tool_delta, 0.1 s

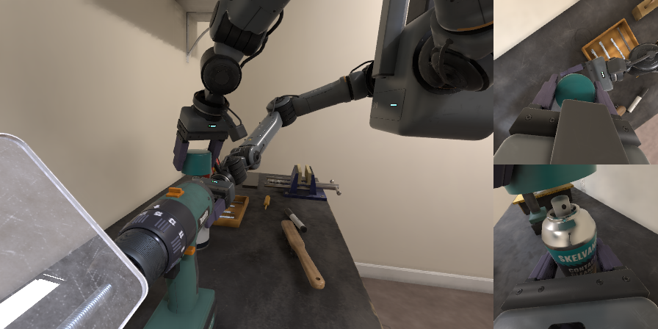R -107 251 572, -37 31 -88, -92 0 39, 69. L -107 128 587, -27 89 37, 80 0 60, 67. Camera 324, 1 21 98, 100 -5 0

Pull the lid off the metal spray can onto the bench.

R500500500500500500490 L508500485500500500490
